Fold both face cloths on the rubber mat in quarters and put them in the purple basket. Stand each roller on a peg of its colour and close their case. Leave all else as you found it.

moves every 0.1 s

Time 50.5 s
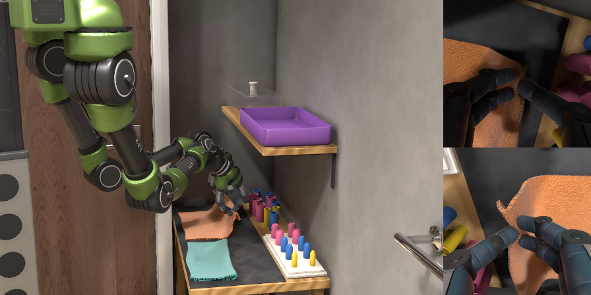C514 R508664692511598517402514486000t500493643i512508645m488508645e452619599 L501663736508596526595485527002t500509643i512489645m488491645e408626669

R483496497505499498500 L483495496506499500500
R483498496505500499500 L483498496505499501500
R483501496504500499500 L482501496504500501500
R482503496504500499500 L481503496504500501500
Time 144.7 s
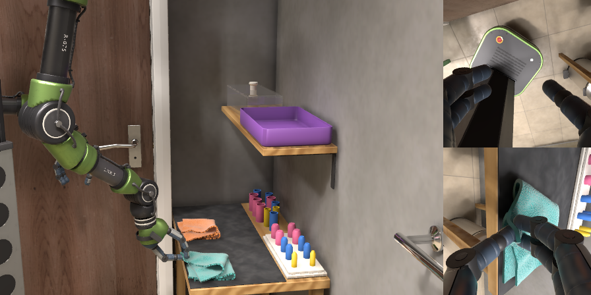C514 R471675630569568525564427524000t500493646i512505647m488505648e397566576 L387632672500600500598500481055t500537645i512464647m488464646e290561649

R502496491500497500500
R502498487500495500500
R503498484500493500500
R503499483500492500500
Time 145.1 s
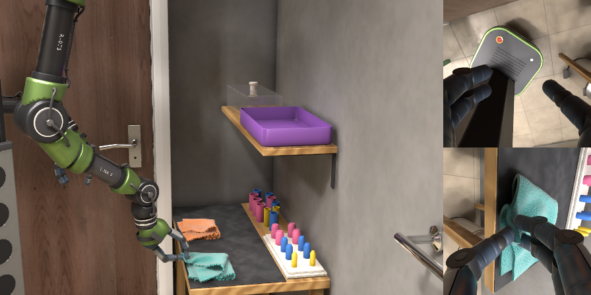C514 R472674626567568529563427527000t500493646i512505647m488505648e393566577 L387632672500600500598500481055t500537645i512464647m488464646e290561649

R503499483500491500500
R503500484500491500500
R504500486500492500500
R505500488500492499500
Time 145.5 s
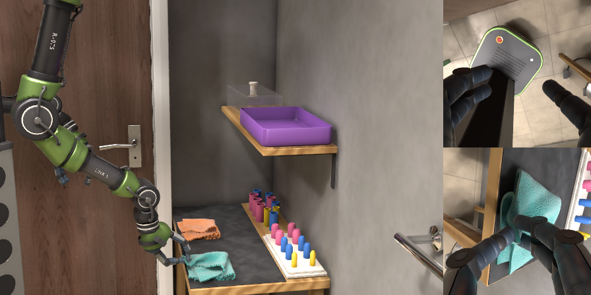C514 R473673621563568536560427533000t500493646i512505647m488505648e388565583 L387632672500600500598500481055t500537645i512464647m488464646e290561649

R506500489499492499500
R507500489499492500500
R508500490499493500500
R508500491500493500500
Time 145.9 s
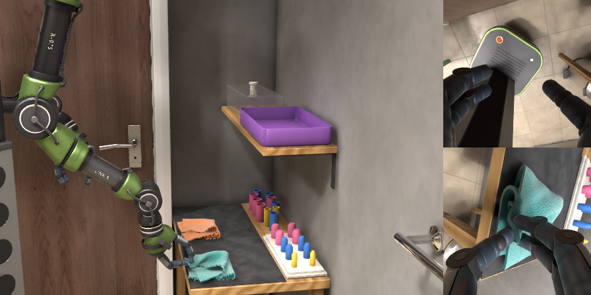C514 R475674617560568542556427539000t500493646i512505647m488505648e388566588 L387632672500600500598500481055t500537645i512464647m488464646e290561649

R507500492500494500500
R506499494500495500500
R504499496500496500500
hold
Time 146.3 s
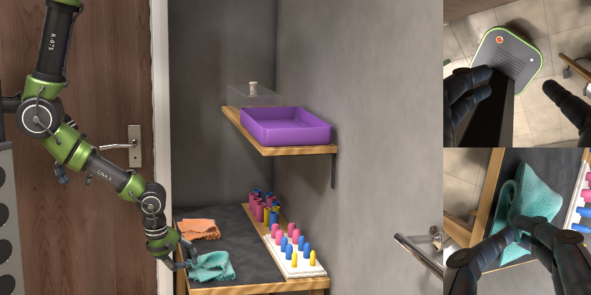C514 R477673615557568546553427543000t500493646i512505647m488505648e390566591 L387632672500600500598500481055t500537645i512464647m488464646e290561649

R501500499
hold
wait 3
R499501501
R499502502500501500500
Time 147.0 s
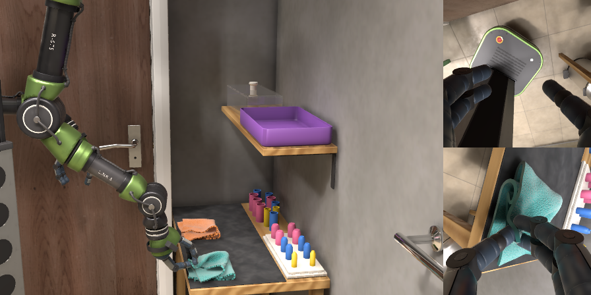C514 R477674615557568546553427543000t500493646i512505647m488505648e390566591 L387632672500600500598500481055t500537645i512464647m488464646e290561649

R499503504500502500500
R498504506500503500500
R497504508500504500500
R497504509500505500500
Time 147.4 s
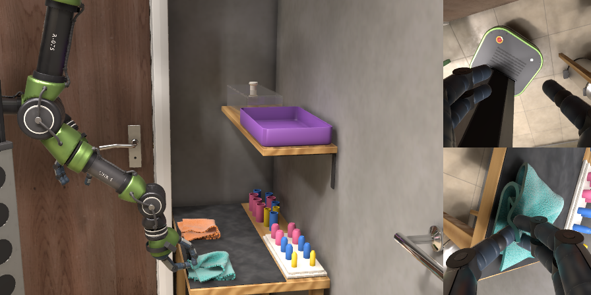C514 R477675617558568544554427542000t500493646i512505647m488505648e390566590 L387632672500600500598500481055t500537645i512464647m488464646e290561649

R497504510500505500500
R497504511500506500500
R496504512500507500500
R496503513500508500500
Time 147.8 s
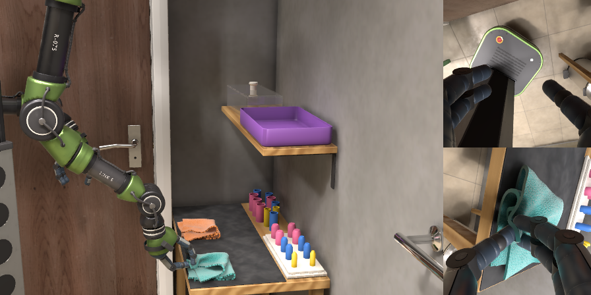C514 R476676621561568540557427538000t500493646i512505647m488505648e392567586 L387632672500600500598500481055t500537645i512464647m488464646e290561649

R495503513501508500500
R495502513501508500500
R495502513500508500500
R495501513500508500500
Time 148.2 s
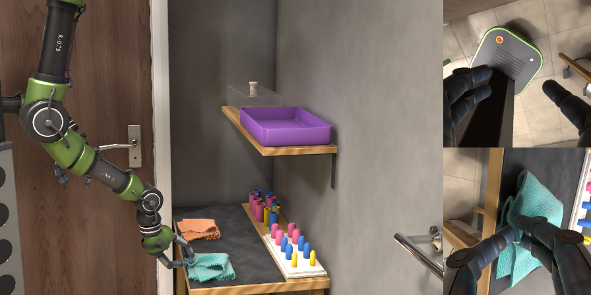C514 R474677625565568534560427532000t500493646i512505647m488505648e394567582 L387632672500600500598500481055t500537645i512464647m488464646e290561649

R495501513500507500500
R495501513500507500500
R496500513500507500500
R496500511500506500500
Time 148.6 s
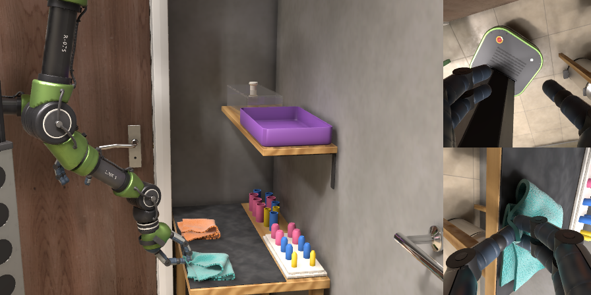C514 R473677629568568527563427527000t500493646i512505647m488505648e398567579 L387632672500600500598500481055t500537645i512464647m488464646e290561649

R496500509501505501500
R497500507
R498500505501502500500
R499500502500501500500
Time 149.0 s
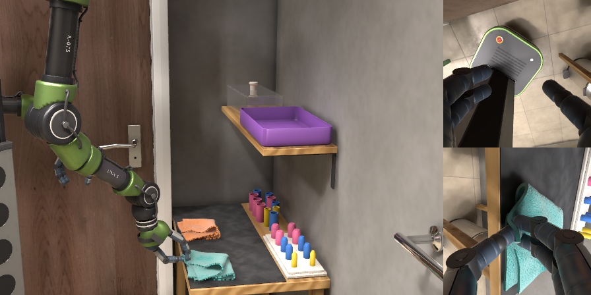C514 R472677632569568525564427523000t500493646i512505647m488505648e400567578 L387632672500600500598500481055t500537645i512464647m488464646e290561649

R500500501
hold
hold
hold
R500498500
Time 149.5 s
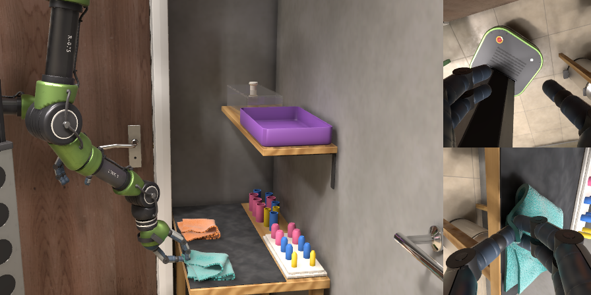C514 R472678632569568524564427523000t500493646i512505647m488505648e401568578 L387632672500600500598500481055t500537645i512464647m488464646e290561649

R500496500
R500494500
R500491499
R500488499
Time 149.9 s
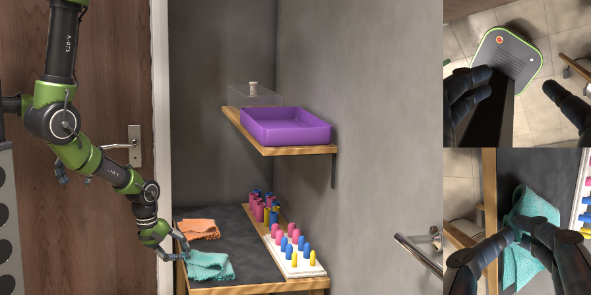C514 R472676632569568524564427523000t500493646i512505647m488505648e400567577 L387632672500600500598500481055t500537645i512464647m488464646e290561649

R500485499500499500500
R501484499500498500500
R502484499
R503485498500497500500
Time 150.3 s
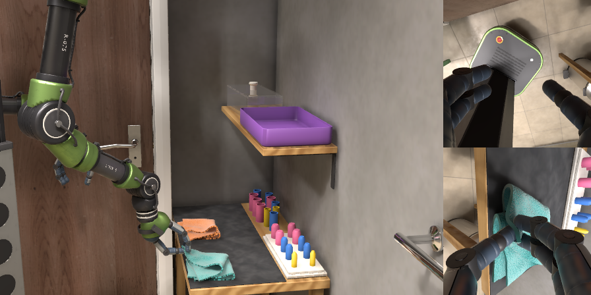C514 R472671632568568525564427524000t500493646i512505647m488505648e397566575 L387632672500600500598500481055t500537645i512464647m488464646e290561649

R503486496500496500500
R506486493500494499500
R508487489500493499500
R509489487500491499500
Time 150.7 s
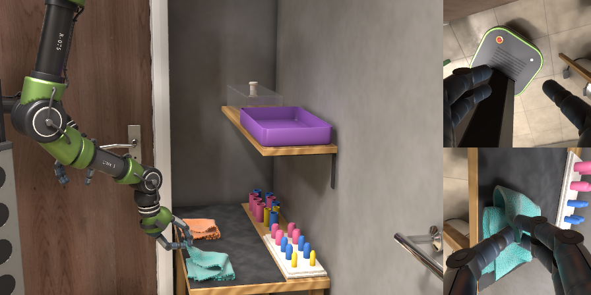C514 R474666630567568529562427528000t500493646i512505647m488505648e392565575 L387632672500600500598500481055t500537645i512464647m488464646e290561649

R507492489500493500500
hold
hold
hold
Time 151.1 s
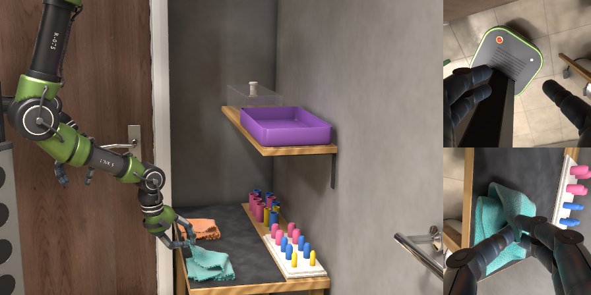C514 R476664628565568534561427532000t500493646i512505647m488505648e389565577 L387632672500600500598500481055t500537645i512464647m488464646e290561649

hold
R500500498500499500500
R501501497499498501500
R502502494498496503500
R502503492497494504500
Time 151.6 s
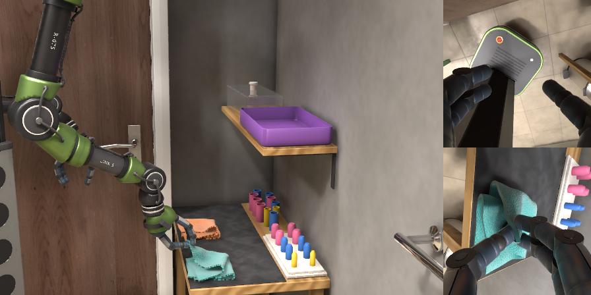C514 R476664627563569534561428534000t500493646i512505647m488505648e389565578 L387632672500600500598500481055t500537645i512464647m488464646e290561649

R503504490497492505500
R503506489498491505500
R503507488498491504500
R503508488499491502500
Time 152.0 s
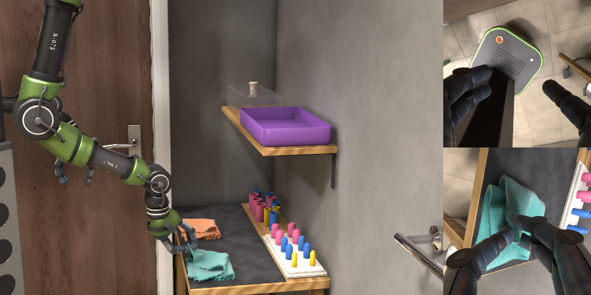C514 R477666623556574538561432542000t500493646i512505647m488505648e389566583 L387632672500600500598500481055t500537645i512464647m488464646e290561649

R502509488500492500500
R502511489500492498500
R502512489501493498500
R502513489501493498500
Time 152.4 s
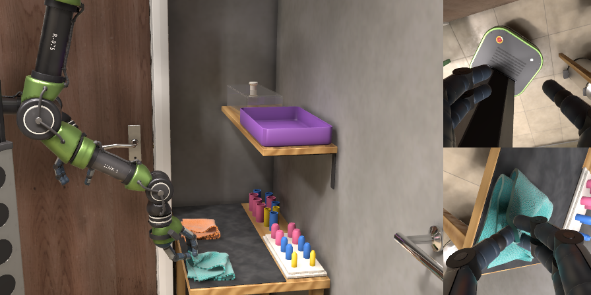C514 R477670620552573544556432548000t500493646i512505647m488505648e390566588 L387632672500600500598500481055t500537645i512464647m488464646e290561649

R502513490502495498500
R501512492502496498500
R501510494501497499500
R501507496
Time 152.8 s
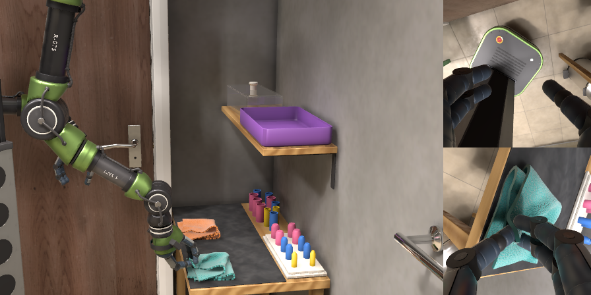C514 R478674617551571549551430549000t500493646i512505647m488505648e392567591 L387632672500600500598500481055t500537645i512464647m488464646e290561649

R501504498500499500500
R500501499
hold
hold
hold
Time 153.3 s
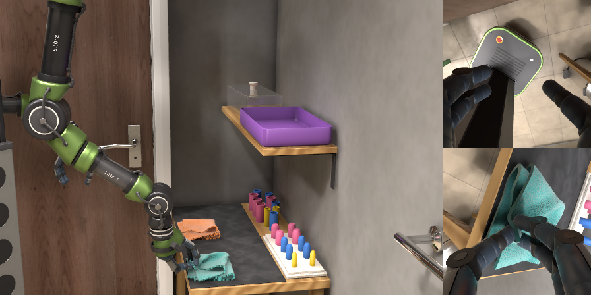C514 R478675616551571549551430549000t500493646i512505647m488505648e393567592 L387632672500600500598500481055t500537645i512464647m488464646e290561649

Rt500515493i500488495m500488494
R501499501t500508496i500494497m500494497
Rt500496499i500505499m500505499
R502498502t500498499i500503499m500503499
R502498502t500490500i500511499m500511499
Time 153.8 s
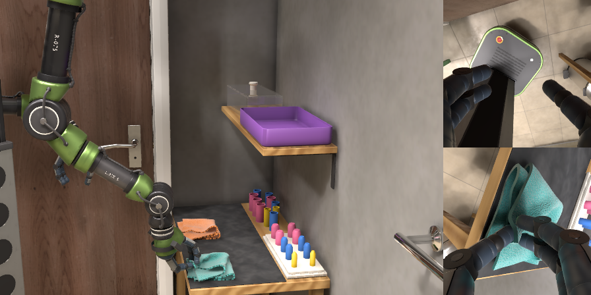C514 R478674617551571549551430549000t500491645i512508646m488508647e393567591 L387632672500600500598500481055t500537645i512464647m488464646e290561649

R502498502t500494500i500506500m500507499
R502498501t500491500i500509500m500510500
R502498501t500496500i500504500m500505500
Rt500495500i500506500m500505500
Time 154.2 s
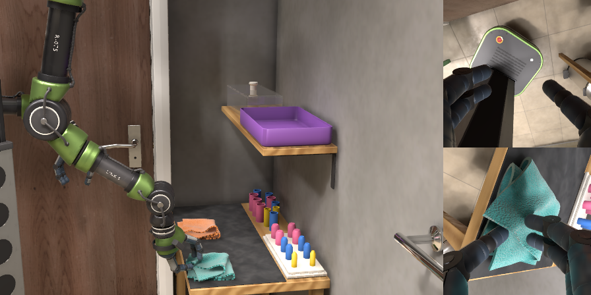C514 R479674617551571549551430549018t500482645i512517646m488517646e394567591 L387632672500600500598500481055t500537645i512464647m488464646e290561649

R499499499500499500500t500496500i500505500m500504500
R497499498t500496500i500505500m500504500
R496498496499499501500t500496500i500504500m500505500
R495498495499499501500t500496500i500503500
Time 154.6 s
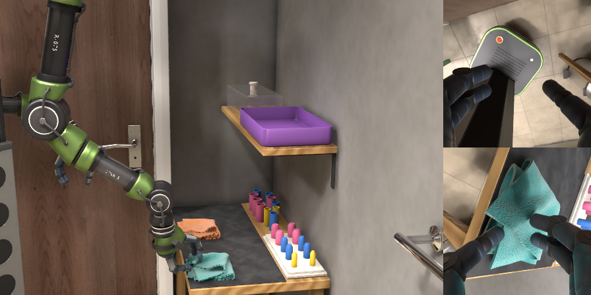C514 R478673617550572549551430550028t500477645i512522646m488522646e393567591 L387632672500600500598500481055t500537645i512464647m488464646e290561649

R495498494499498501500t500496500i500504500m500505500
R494498493498498501500t500497500
R494498493498499502500t500496500i500504500m500504500
R494498493498499502500
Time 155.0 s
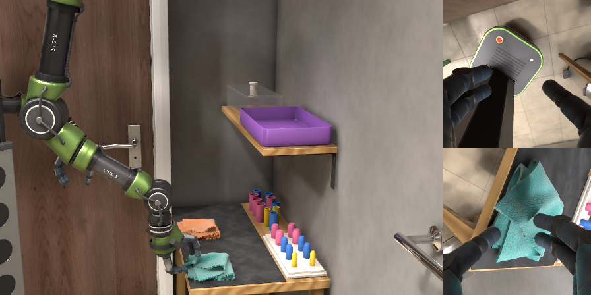C514 R476673614547573549551432553037t500472645i512526646m488527646e391567592 L387632672500600500598500481055t500537645i512464647m488464646e290561649

R495498494498499502500
R495499495i500501500
R495499495499498502500
R496500496498498502500
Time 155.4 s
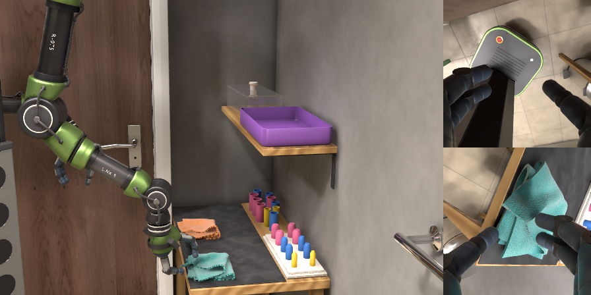C514 R474672613545575548552434555039t500471645i512528646m488528646e390567592 L387632672500600500598500481055t500537645i512464647m488464646e290561649

R498500497
hold
R499500499
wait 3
R501499498500499500500
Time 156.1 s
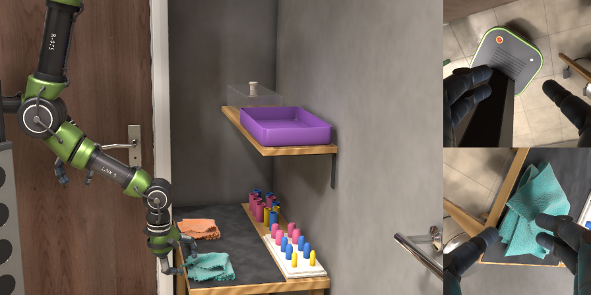C514 R474673612544576548552435556039t500471645i512528646m488528646e390566593 L387632672500600500598500481055t500537645i512464647m488464646e290561649

R503499497500498500500
R506497494501496499500
R508496491502494499500
R512494487502492499500
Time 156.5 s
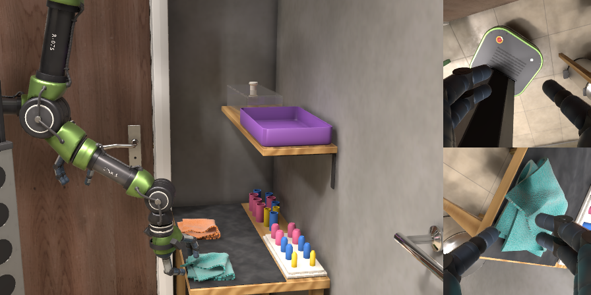C514 R476672610542575551548434558039t500471645i512528646m488528646e391567594 L387632672500600500598500481055t500537645i512464647m488464646e290561649

R515494485502491498500
R517494486503490498500
R516496488503490498500
R517497492502489498500t500504499i500497500m500497500
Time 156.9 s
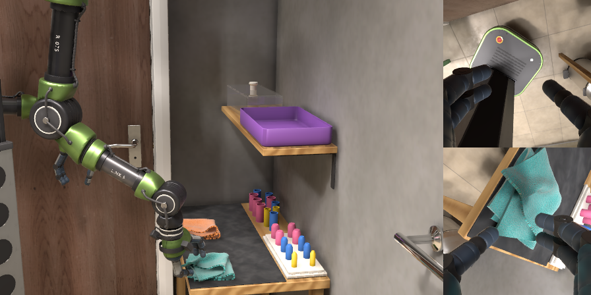C514 R481670606537572558540431561039t500471645i512528646m488528646e397568597 L387632672500600500598500481055t500537645i512464647m488464646e290561649

R517499496502489498500t500501500i500500501m500501500
R518500499502489498500t500504499i500497499m500497499
R518500500502490499500t500499500i500499500m500500501
R518501501502490499500t500499501i500499500m500499501
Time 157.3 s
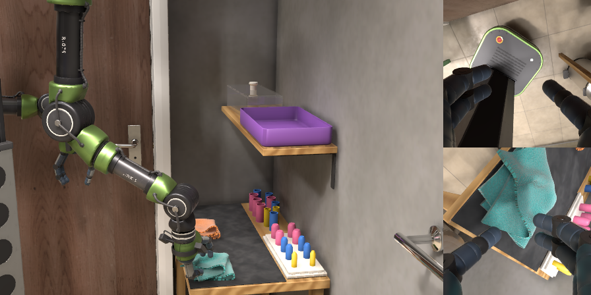C514 R487670605531570564530429563035t500473645i512525646m488526646e405569596 L387632672500600500598500481055t500537645i512464647m488464646e290561649

R519501501502489499500i500501501
R519502501501489499500i500501500
R519503501501490500500t500501500
R517504502501491500500
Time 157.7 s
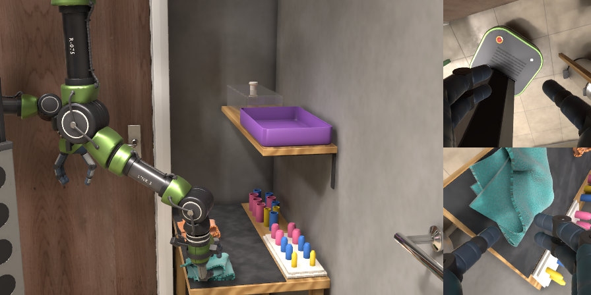C514 R494671606523569569522428565036t500472646i512526647m488526647e414570594 L387632672500600500598500481055t500537645i512464647m488464646e290561649

R514503502501493500500
R510502501501495500500
R506501501501496500500
R503501500
